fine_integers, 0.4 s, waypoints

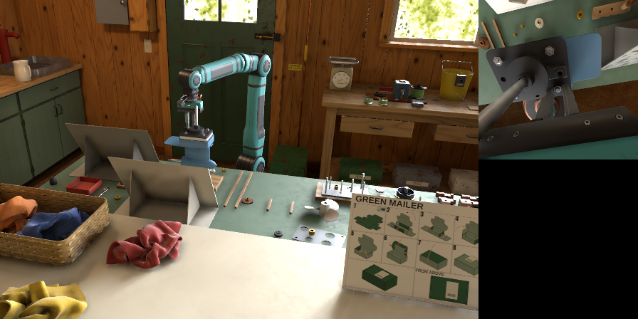R 534 -206 280, 0 0 -100, 5 -100 0, 18. Base. Camera 2325 427 967, -89 -20 -41, -22 97 2
53362,-20611,28037,31392,749,22,1804,0,0,0

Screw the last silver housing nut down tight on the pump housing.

53527,-20938,27984,27940,14423,-18,1700,0,45,1
